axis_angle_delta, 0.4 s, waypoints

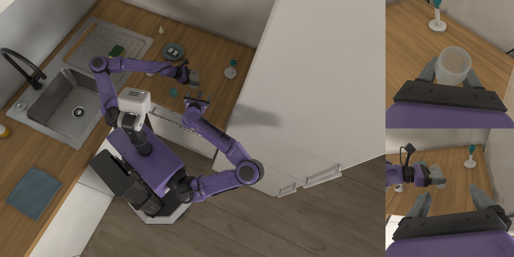R 436 44 1083, 74 46 -49, 53 -85 0, 94. L 556 174 978, 65 -50 -58, -61 -79 0, 59. Base. Camera -39 -360 2112, 29 27 -92, 70 -71 2

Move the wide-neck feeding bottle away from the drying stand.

right position: 0.0 0.0 0.0
left position: 0.0 0.0 -0.5; rotation: 0.01 -0.29 0.96 1.0; gripper: 5.5
base: 0.1 0.0 0.0
